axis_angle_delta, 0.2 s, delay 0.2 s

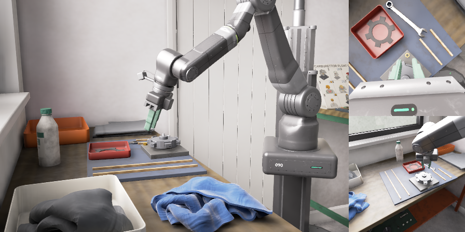R 380 -495 95, -7 -36 -93, -99 12 3, 26. Camera 1455 -118 312, -95 -26 -16, -26 97 -1

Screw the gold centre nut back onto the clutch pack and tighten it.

position: -0.6 -2.0 -2.0; rotation: 0.95 -0.14 0.28 17.1
